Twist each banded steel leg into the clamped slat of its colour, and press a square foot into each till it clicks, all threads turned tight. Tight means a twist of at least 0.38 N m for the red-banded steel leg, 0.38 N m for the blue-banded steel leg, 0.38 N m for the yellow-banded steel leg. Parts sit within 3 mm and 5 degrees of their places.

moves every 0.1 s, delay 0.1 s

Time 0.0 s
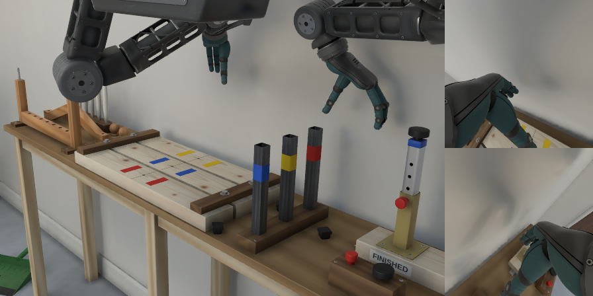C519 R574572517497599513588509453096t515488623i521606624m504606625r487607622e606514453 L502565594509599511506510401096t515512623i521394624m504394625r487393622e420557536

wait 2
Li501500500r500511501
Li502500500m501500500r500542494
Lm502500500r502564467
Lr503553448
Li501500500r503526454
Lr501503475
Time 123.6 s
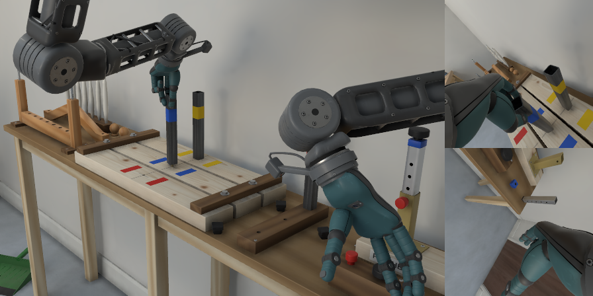C519 R547592387490564424589540523096t515488623i521606624m504606625r487607622e614528434 L465584587499600499523499403010t518466623i527433625m506448620r490460559e407536495

L503501506500559498500m500499501e442453530
L503501506500554498500e456453537
L504502505500549498500i496532486m500498501r500499499
L504501504500544499500
L505501504500541499500
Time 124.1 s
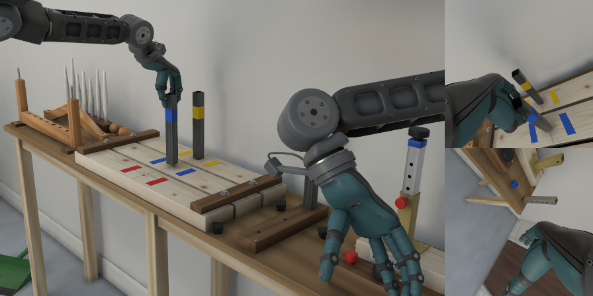C519 R547592387490564424589541523096t515488623i521606624m504606625r487607622e614528434 L465584589499600499432499427010t518465623i525432625m505449620r490458556e386513512

L505501503500539499500
L506501501500541499500
L507501500499543499500
L507501500499546499500
L508501498499553499500t503460475m500498501r500499500
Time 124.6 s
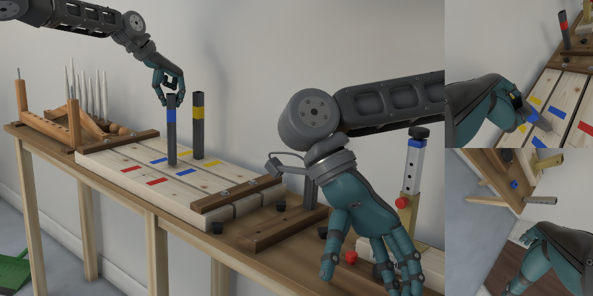C519 R547592387490564424589540523096t515488623i521606624m504606625r487607622e614528434 L466584591499600500400499492010t517465623i526432625m505448620r490458556e392512525

L508501497500558499500
L507500496499556499500
L506500495499545500500t502470485i495523492m500499501
L504500496499511500500t501491497i498507498m500500501
L502500497500478500500t501501500i500499500m500499500
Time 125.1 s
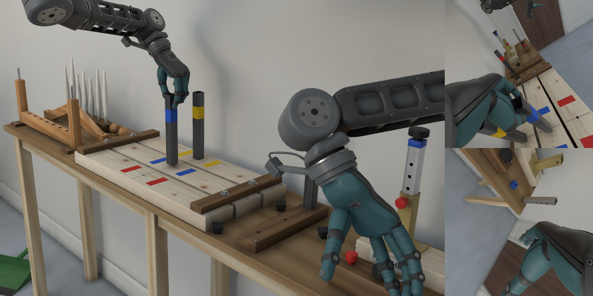C519 R547592387490564424589540523096t515488623i521606624m504606625r487607622e614528434 L468584591499600501428499570010t516465623i526432625m505447621r490457556e407515538

L500501498500458500500t501503500i500496500m500497500e469497475
L498501499500450500500t502505500i500494500m500493500r500501500
L496501499500448500500t502515501i499486500m500482503r500502504
L496500499500449499500t502517501i498492500m501482503r500503506
L498500499501452499500t501516501i498498500m501486503r500502507e477496471
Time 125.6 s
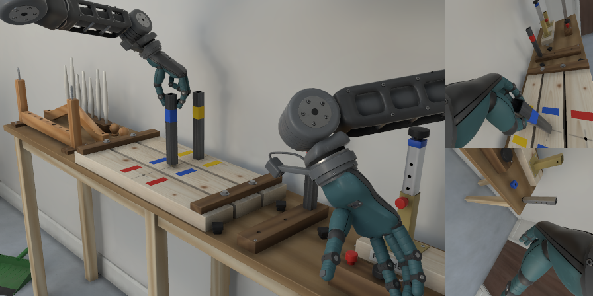C519 R547592387490564424589540523096t515488623i521606624m504606625r487607622e614528434 L467584590498600499400498496033t515477624i526423626m505435623r490459558e390511523

L499499498501455499500t500505501r500501506e489512465
L500499497500456499500t499498500m500497501r500500504e502528458
L499500498500455500500e512533458
L498500498501454501500
L499500498501451501500t500498500r500500501
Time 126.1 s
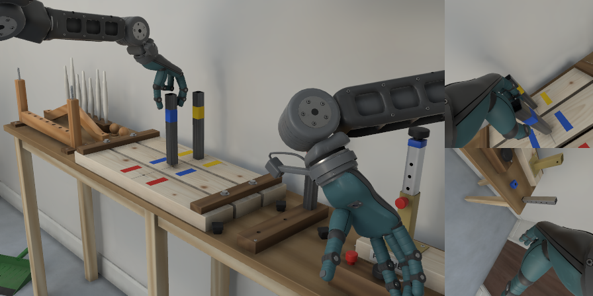C519 R547592387490564424589540523096t515488623i521606624m504606625r487607622e614528434 L466584589500600499436499423044t515484624i524424625m506425625r490460565e392524503

L500500497500448500500
L501499497500447501500
L501499497500447501500t500499500i499501500
L502499497501446501500t500489498i499506499m500505499r500500499
L503499497500448502500t500494500i500507500m500507500r500499500e562519501
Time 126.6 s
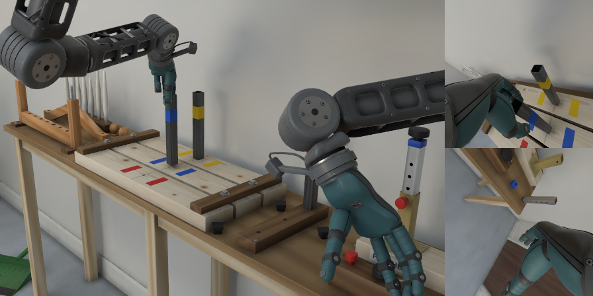C519 R547592387490564424589540523096t515488623i521606624m504606625r487607622e614528434 L465584588501600500527499404042t515482624i524424625m506425625r490460566e422543489

L504499497499454502500t500489500i500512500m500511500r500499500e538508519
L502499499500464501500t500492501i500511500m500511501r500500501e520502524
L500500500500481501500t500491500i500506500m500499500
L502501498t501493498i499504498m500503498r500500499
Lt503475489i498513495m500510494r500500497
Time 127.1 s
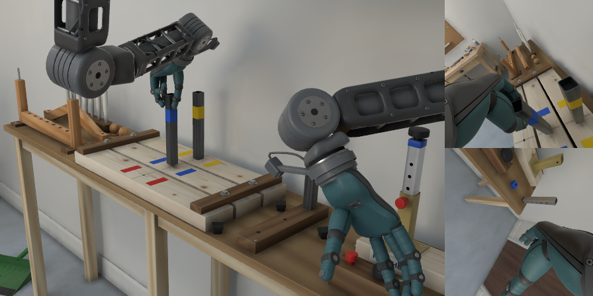C519 R547592387490564424589540523096t515488623i521606624m504606625r487607622e614528434 L466584587501600500578500438021t515470625i524434626m506434625r490460567e434545495

L501500500500500500500t505464480i496523490m499520490
L500500500t504471486i497521492m499513494r500500497
Lt504471487i496525491m500508498r500500497
L499499501499505500500t505471486i497526491m501505500r500500497
L499500502499520500500t505468484i496528490m501506499r500500497
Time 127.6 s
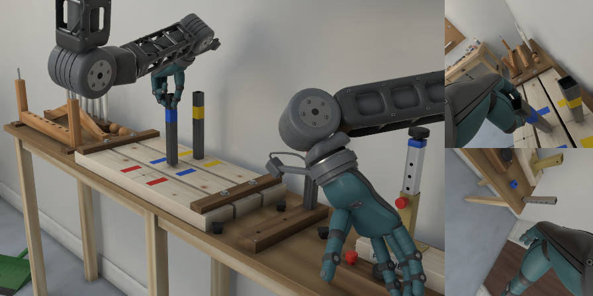C519 R547592387490564424589540523096t515488623i521606624m504606625r487607622e614528434 L466584587500600500578500437012t515466623i524433625m505444621r490459562e433545495

L498501503500536500500t505463481i496529489m500507498r500500497e456490495
L498501504500549499500t504459477i495531487m500508497
L499502506500557499500t502457474i496533485r500499497e431472505
L500502506500561499500m500503499e430462516
L501502506500560499500t500456473e437455527
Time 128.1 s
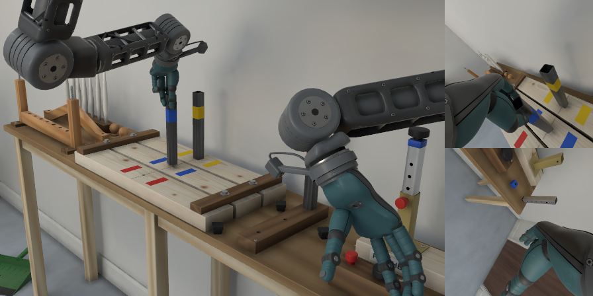C519 R547592387490564424589541523096t515488623i521606624m504606625r487607622e614528434 L465584588499600500510500401011t520467623i523434626m506449621r490459558e403533496

L503502505499555499500t500456474m500502499r500499499
L504502504499551499500
L504502503499546498500
L504502503500541498500
L504502502500539499500t501456474m500501500r500499499
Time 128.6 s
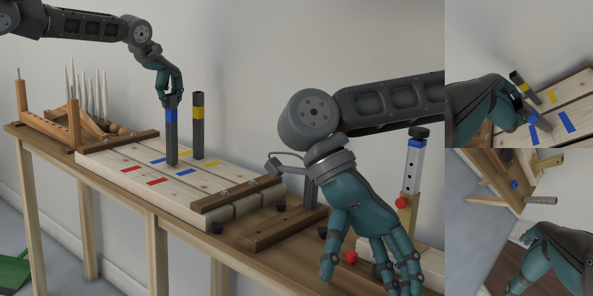C519 R547592387490564424589541523096t515488623i521606624m504606625r487607622e614528434 L465584590499600499426499433010t518467623i525434626m506449621r490458556e386512514

L504502501500539499500
L505502501499541499500
L506502500499543499500
L506502499499548500500
L507502498499555500500
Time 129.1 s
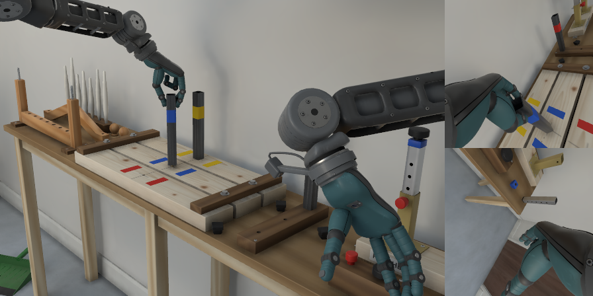C519 R547592387490564424589540523096t515488623i521606624m504606625r487607622e614528434 L467584591499600500400499499010t518466623i525433626m506449621r490457555e393513527

L507501497499557499500t501457474i493533485m500501500
L506501496499553499500t501458475i494530486
L504501496499527500500t499478491i497516495m500501500
L502501497500489501500t501500500i500499500m500500499
L500502498500461500500t501502500i500498500m500498500
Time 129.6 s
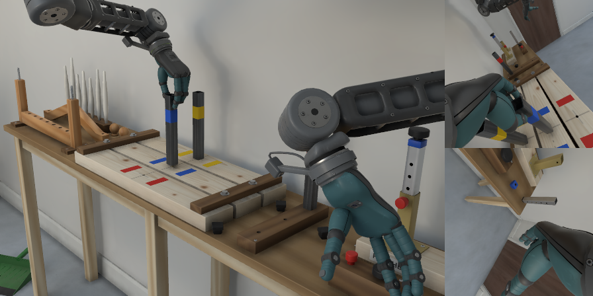C519 R547592387490564424589540523096t515488623i521606624m504606625r487607622e614528434 L468584591500600500423499564011t517467623i525433626m506448622r490457555e404515536

L498502499500447500500t501504500i500495500m500496500e463494469
L496501499500445500500t501511500i500489500m500484502r500501503
L496500499500449500500t501515500i499485499m500476502r500503506
L498501498500452499500t500515500i498489499m501474502r500502507e479499470
L500499499501454499500t499507501i498499500m501489502r500502506e491517461
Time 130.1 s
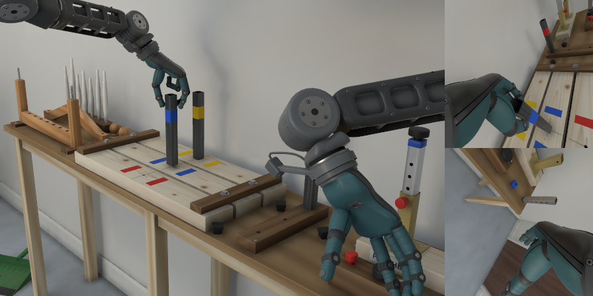C519 R547592387490564424589540523096t515488623i521606624m504606625r487607622e614528434 L467584590498600499402498479041t517481624i525420626m506429624r490459559e388512520

L500500497501455499500t499500500i499506500m500499501r500500505e507536451
L499500498500453500500m500504501e520542449
L497501498500451500500t499497500r500500502
L498500498501449501500
L499500497500446501500
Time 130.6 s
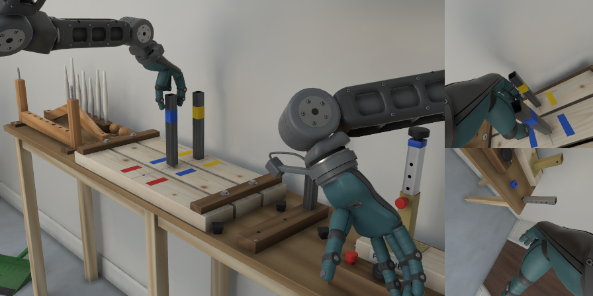C519 R547592387490564424589540523096t515488623i521606624m504606625r487607622e614528434 L466584589501600499453500412044t515483624i524424625m506424625r490460566e400531496

L500499497500442501500t500497500i500503500m500503500
L501499497500440502500t501491499i500505499m500505499r500500499
L502499496500441502500t500496500i500504500m500505500r500500501e564521500
L503500496500447501500t500490500i500511500m500512500e536508522
L501499498500456502500t499491501i500510501m500511501r500500501e522502529
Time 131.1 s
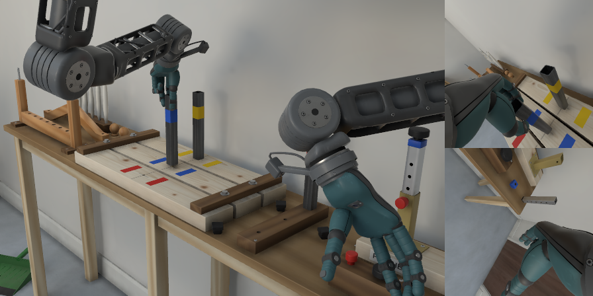C519 R548592387491564424589540523096t515488623i521606624m504606625r487607622e614528434 L466584587502600500554499416033t515477624i524428625m506429625r490460566e430545491

L501499499500473502500t500490500i500511500m500511500
Lt500498500i500502500m500502499
Lt503482493i498510496m499510494r500500498
Lt505465483i496519492m499518490r500500497
L502500500499503500500t507458476i496526489m499521489
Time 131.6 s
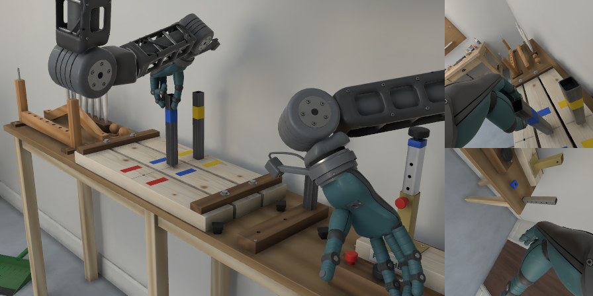C519 R547592387490564424589540523096t515488623i521606624m504606625r487607622e614528434 L466584587500600501578500438017t514469624i524435626m506439624r490460566e434545495

L500500501499517500500t507460477i496528488m500514493r500500497
L498500503500533499500t507458476i494533486m500511496r500500497e458492496
L499500505500548499500t506458475i492533485m500503500
L499501506500557499500m500501501r500500497
L501501506500560499500e430464514
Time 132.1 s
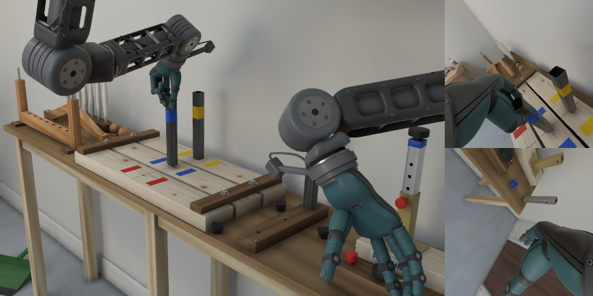C519 R547592387490564424589540523096t515488623i521606624m504606625r487607622e614528434 L465584587500600500536500407009t517467623i526434626m506452619r490460561e412539494

L502502506499560499500
L503502505499557499500t504457474i493534484m500500501r500499497
L504502504500552499500
L504502503500547499500
L504501503499542499500m500499501r500499499
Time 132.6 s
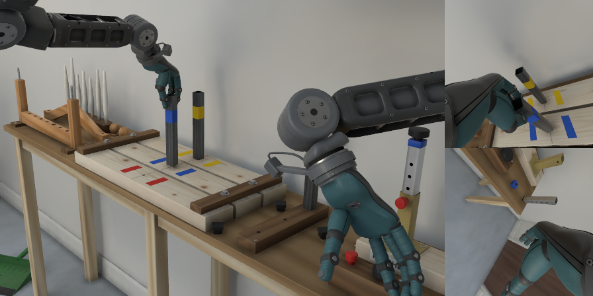C519 R547592387490564424589541523096t515488623i521606624m504606625r487607622e614528434 L465584589499600500440499420009t517466623i525434626m506452620r490459557e387516510

L504501502499539499500
L504502502500539499500
L505501501500541499500m500498502r500499499
L506501500500543499500
L506501499499547500500
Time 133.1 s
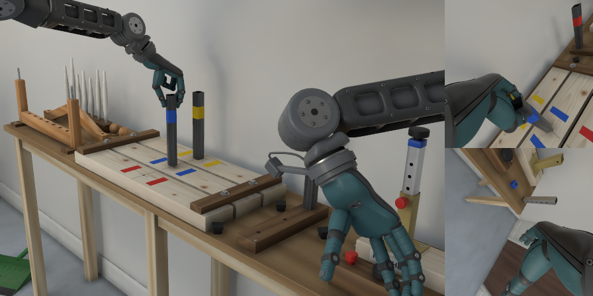C519 R547592387490564424589540523096t515488623i521606624m504606625r487607622e614528434 L466584590499600500402499479009t517466623i525433626m505451621r490457556e390511523

L507501498499553500500
L507501497499557500500i493536483
L506501496499555499500
L504500496499534500500t501474489i496521493
L502501497500497500500t500497499i500502500m500499500
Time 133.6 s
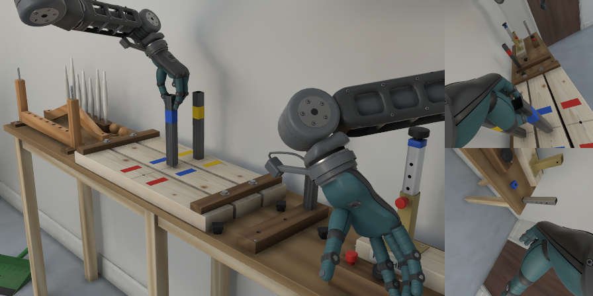C519 R547592387490564424589540523096t515488623i521606624m504606625r487607622e614528434 L468584591500600500423500564009t517466623i525433626m505451622r490457556e406515537

L500501498500466500500t500502500i500498500m500498500
L498501499500449500500t501503500i500496500m500496501e463494470
L497501499500445500500t501508500i499491499m500485502r500501502
L496501498500448500500t501515500i499486499m500475502r500501505
L497501498500452500500t501516500m501472501r500501505e477496471
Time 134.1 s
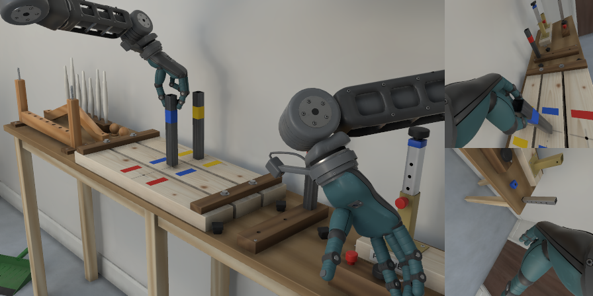C519 R547592387490564424589540523096t515488623i521606624m504606625r487607622e614528434 L467585591499600500400499499024t515473623i525427626m505441623r490458557e391511524

L499499499501455499500t500512500i499498499m501485501r500501505e489511465
L499499498501457499500t499502501i499504500m501497501r500501505e500525459
L499500498500457500500t499497501r500501505e508530459
L499500498500455501500m500503501
L499500498501452501500i500501500e531539459
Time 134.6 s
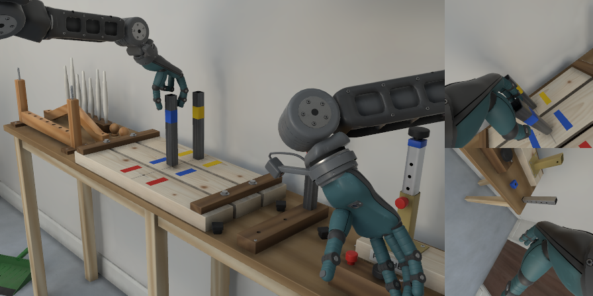C519 R547592387490564424589540523096t515488623i521606624m504606625r487607622e614528434 L466585590500600499433499426046t515484624i523423625m506423625r490459565e392523504

L499500497501448501500i500501500
L499500497500443501500t500499500m500501500
L500499497500440501500t500495499i500502499m500502499
L502499497501440501500t501483497i500508499m500508498r500500498e575529487
L503499496500445502500t500489500i500511500m500512500r500501500e558517507
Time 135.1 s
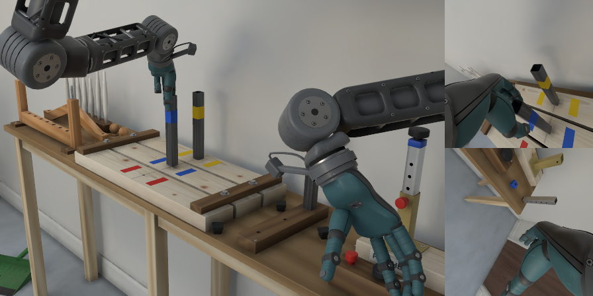C519 R547592387490564424589540523096t515488623i521606624m504606625r487607622e614528434 L465585588502600499528499404040t515480624i523425625m506425625r490459566e423543488

L503499497500451502500t500491501i500510501r500500501e536507523
L501499499500466502500t499503501i500504501m500510501e521502522
L502499499499485501500t501491497i499503499m500503498r500500499
Lt504471487i498510495m499511493r500500497
Lt506457477i497520491m499519488
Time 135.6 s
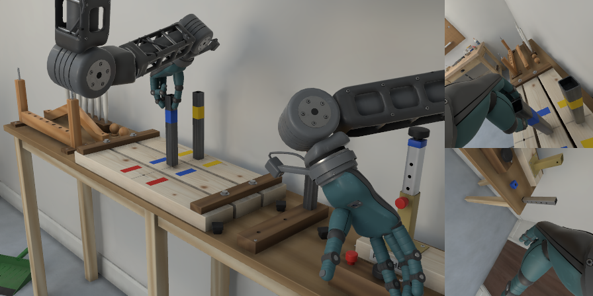C519 R547592387490564424589540523096t515488623i521606624m504606625r487607622e614528434 L465584587500600500579500438021t515470624i523434625m506435625r490460566e434545495

Lt505464481m499516491r500500497
L499499502500511500500t504469485i498524491m500507498r500500497
L498500504500527500500t504466482i497528490m500503501
L497500505500543500500t505462478i497530488m500504500r500500497e448487496
L498501506500554499500t503460477m500502500r500500497e434478501
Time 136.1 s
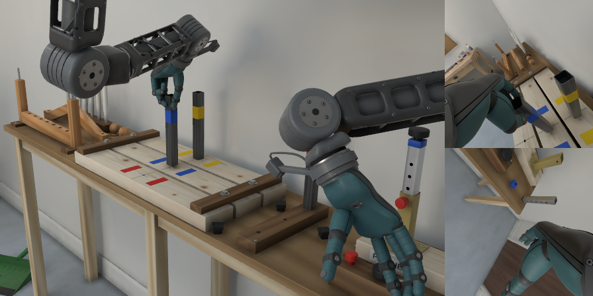C519 R547592387490564424589540522096t515488623i521606624m504606625r487607622e614528434 L466585587500600500561500420011t517466622i523432625m505448620r490460561e422543493

L498501507500559499500e429468510
L499501508500561499500i503530488m501499501r500499497e433459521
L502501508500558499500t499460477m501498502e443454531
L504501507500554499500e456454538
L505502505500550498500t499460476i494528488r500499499
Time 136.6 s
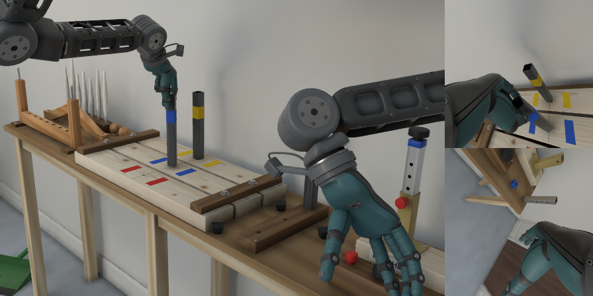C519 R547592387490564424589541523096t515488623i521606624m504606625r487607622e614528434 L465584589499600499462499408010t517466622i528433625m505448621r490459557e391522505

L505501503500544498500t503462478i492525490m500509493
L504500503500540499500
L505500504500539499500t504463479i499529488r499499500
L506501501500540499500m498507495
L506500499500542499500m498505497
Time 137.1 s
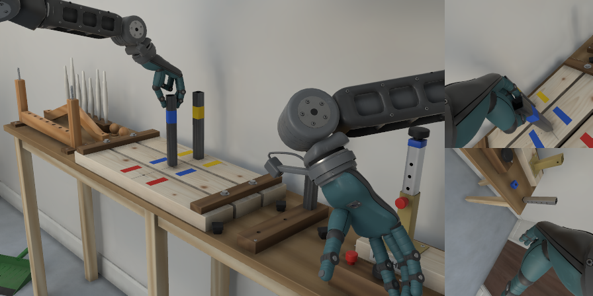C519 R547592387490564424589540523096t515488623i521606624m504606625r487607622e614528434 L466585590499600500408499460009t516465622i524432625m507450618r490457556e387510520

L507500499500544499500m499503499
L508501499500551499500
L508500498499557499500t500462478i500531487m500501500
L508500496499556499500
L507500495499546499500t499471486i500525491
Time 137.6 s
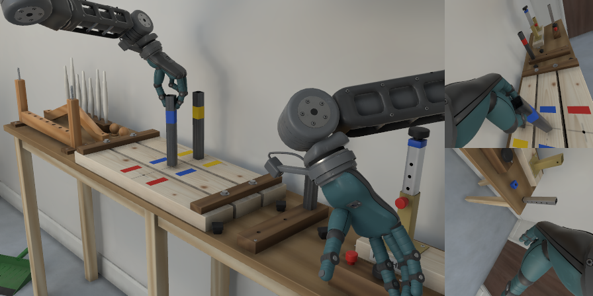C519 R547592387490564424589540523096t515488623i521606624m504606625r487607622e614528434 L467585591499600500411499545008t517465622i522432625m505452618r489457556e403514535

L504500496500513499500t500489496i498508498m500501499
L501500497500477500500t502501500i496498500m500499500
L499501498500454500500t502503500i497496500m500497500
L498501499500445500500t503504500i498494500m500495500e461492467
L496501498500446499500t503515501i499486500m500478505r500502504
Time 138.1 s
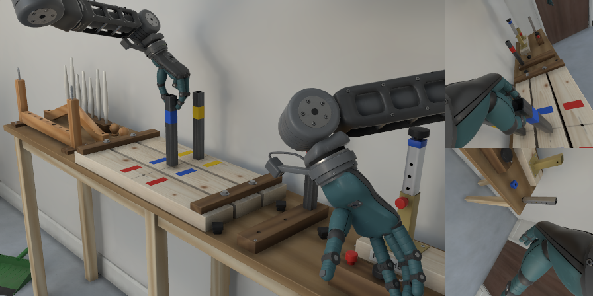C519 R547592387490564424589540523096t515488623i521606624m504606625r487607622e614528434 L468585591498600500404499527015t514469623i521429625m505449618r489457556e396514528

L496500497500451499500t502516501i501489500m501473506r501503506
L498500497500454499500t501516501i502496500m501473505r501503507e482504467
L500499499501455499500t499505501i503505500m501490503r501501506e497524457
L499501498500455499500t499499501m500501501r500500504e512539450
L498500498500454500500t499496500e523541450
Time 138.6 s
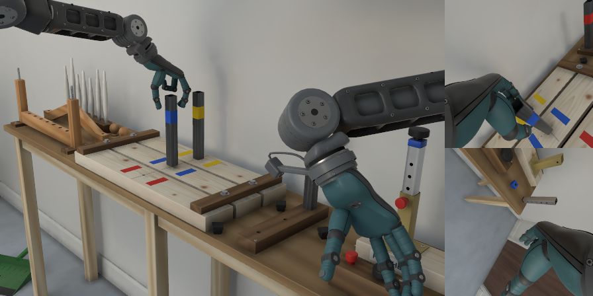C519 R547592387490564424589540523096t515488623i521606624m504606625r487607622e614528434 L467585590500600499418500442050t516486624i523422625m506420625r490460564e390520509

L497500498500452501500m500503500
L499500498501449501500t499498500
L500500497501444501500
L501500496500441501500t500499500i500501500m500501500
L502499496500440501500t501487498i500507499m500507498r500500499e575529485
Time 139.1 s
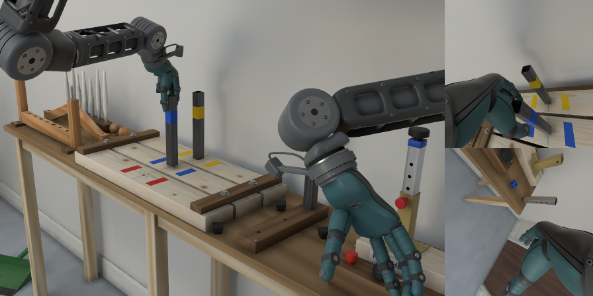C519 R547592387490564424589540523096t515488623i521606624m504606625r487607622e614528434 L465585589501600500500500400043t515482624i524424625m506424625r490460565e417541488

L502499496499443502500t500492500i500508500m500508500r500500501e553516509
L503499497499449502500t500489500i500512500m500511500e529505528
L501499499500461502500t499492501i500510500m500510501e519501527
L502499499500479501500t500496500i500504500m500503500
Lt502482494i499507497m500507496r500499498
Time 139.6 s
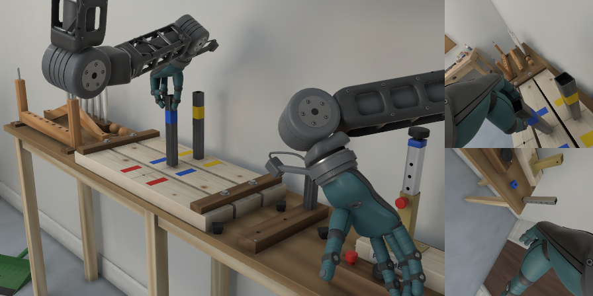C519 R547592387490564424589540523096t515488623i521606624m504606625r487607622e614528434 L465585587501600501577500436021t514471625i524435626m506435626r490460566e434545495

Lt505466483i497516493m499516491r500500497
Lt507459476i496523490m499520489
Lt506462478i496525490m500514493r500500497
L499499501500502500500t507460477i496532487m500511496r500500497
L498499503500514500500m500509497
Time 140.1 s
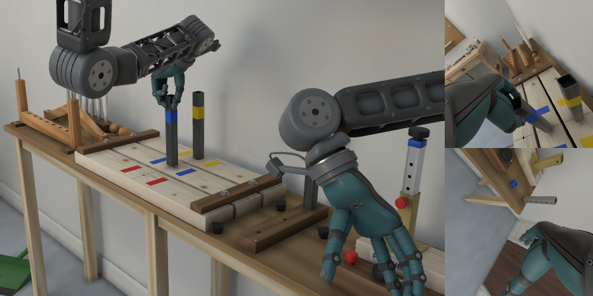C519 R547592387490564424589540523096t515488623i521606624m504606625r487607622e614528434 L466585586500600500578500438011t515465622i523432625m505445620r490460563e434545495

L498500504500530500500r500500497e463493497
L497501504499545500500t506459476m500506498e444486498
L497501506499555499500e434476503
L499502507500560499500t501458475i498532486m501501500r500499497e431466512
L500502507500560499500e434458523
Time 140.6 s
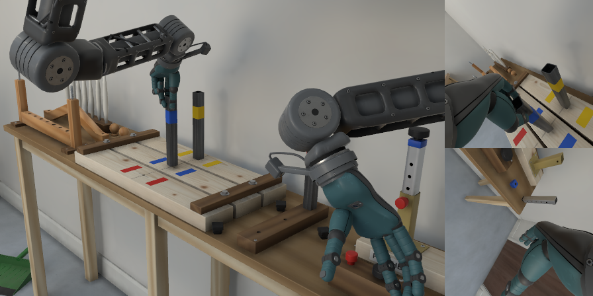C519 R547592387490564424589540523096t515488623i521606624m504606625r487607622e614528434 L465585587500600499519499402010t520466623i521433625m505450620r490460559e406535495

L502502507500557499500
L504502505500553499500t499458474m500501500r500499499
L505502504500548499500
L505502503500543498500
L504501503500540498500
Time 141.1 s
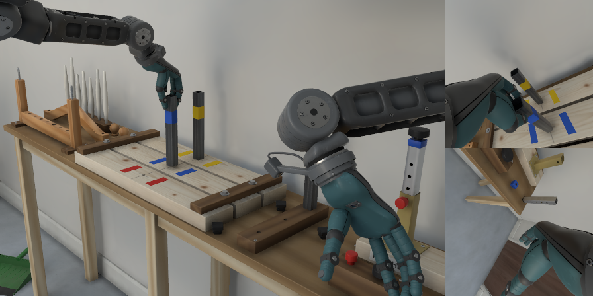C519 R547592387490564424589541523096t515488623i521606624m504606625r487607622e614528434 L465585589499600500431499428010t517466623i525433625m505448621r490458556e386513513

L504502503499539499500
L505501502499540500500
L506501501500542499500t502459476m500501500r500499499
L507501500500545499500
L507501499500552499500
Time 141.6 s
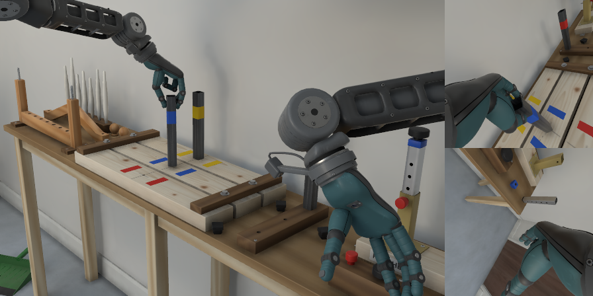C519 R547592387490564424589540523096t515488623i521606624m504606625r487607622e614528434 L466585591499600500400499492010t516466623i526433625m505448621r490457556e392512525

L507501498499557499500
L507501496499556500500
L506500496499541500500t501471487i496522492m501500500
L503501497499505500500t500493498i499505499m501500500
L501501498500471500500t500501500i500498500m500498500
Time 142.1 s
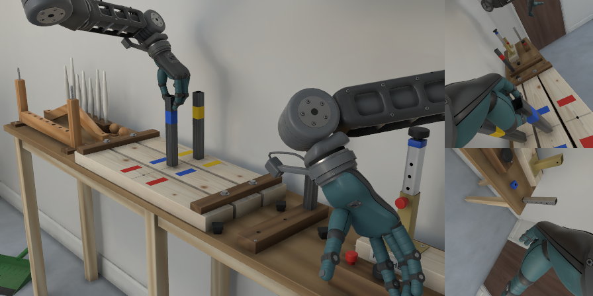C519 R547592387490564424589540523096t515488623i521606624m504606625r487607622e614528434 L468585591499600500425499566011t516466623i526433625m506448622r490457555e406515537

L498501498500451500500t500503499i500496500m500496500e464495471
L497502499500445500500t501506500i500493500m500490501r500501501
L496501499500447500500t502515501i499486500m500478503r500501505
L497500499501451499500t502516501i498489500m500476503r500501506e474494471
L499499499501454499500t501514501i498495500m500486502r500500506e485508466
